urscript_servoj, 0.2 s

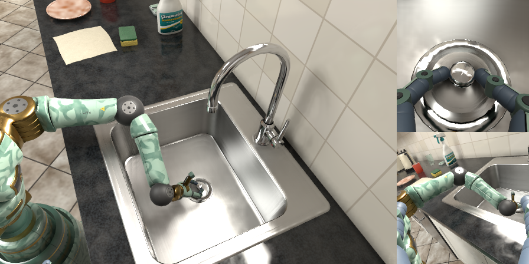R joints 70 38 -4 103 127 -83 85, 364 -126 416, -3 100 -7, 96 1 -28, 83, tips 0 -50 96, 0 49 97. L joints 96 38 -121 87 -139 83 36, 517 293 22, 41 68 -61, 86 -51 1, 18, tips 0 14 95, 0 -15 96. Torso joints 260. Camera 652 -177 886, -19 61 -77, 94 35 4
servoj([1.2183, 0.6580, -0.0773, 1.8055, 2.2126, -1.4456, 1.4913]) # right
rq_move(0) # right
set_thumb([0.000, -0.050, 0.096]) # right
set_index([0.000, 0.049, 0.097]) # right
servoj([1.6808, 0.6693, -2.1093, 1.5107, -2.4327, 1.4421, 0.6295]) # left
rq_move(200) # left
set_thumb([0.000, 0.014, 0.095]) # left
set_index([0.000, -0.015, 0.096]) # left
set_torso([0.260])

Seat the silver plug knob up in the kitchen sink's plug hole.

servoj([1.2186, 0.6585, -0.0768, 1.8070, 2.2130, -1.4451, 1.4924]) # right
servoj([1.6929, 0.6778, -2.1065, 1.5257, -2.4286, 1.4514, 0.6232]) # left
rq_move(167) # left
set_thumb([0.000, 0.022, 0.096]) # left
set_index([0.000, -0.022, 0.096]) # left
